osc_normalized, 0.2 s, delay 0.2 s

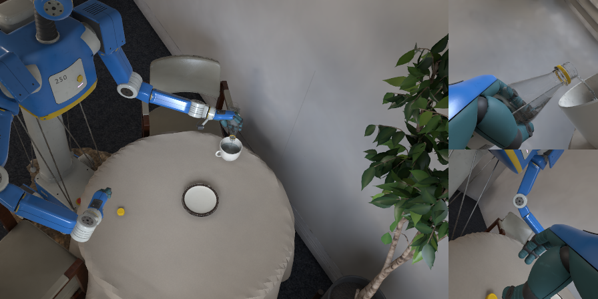R 473 -198 875, -16 39 -91, -35 84 42, 51, tips 15 14 124, 21 80 125, 4 80 125. L 626 523 806, 67 24 -70, -57 -43 -70, 0, tips 14 -38 119, 21 -56 121, 5 -49 118. Base. Camera 1209 -778 2402, -27 56 -78, 81 58 13

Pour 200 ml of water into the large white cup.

[0.000, 0.000, 0.000, 0.000, 0.000, 0.000, -0.05, 0.000, 0.000, 0.000, 0.000, 0.000, 0.000, 0.000, 0.000, 0.000, 0.014, -0.022, -0.035, -0.167, -0.100, 0.000, 1.00, 0.000, 0.000, 0.000, 0.000, 0.000, 0.000, 0.000, 0.000, 0.000, 0.000, 0.000, 0.000]
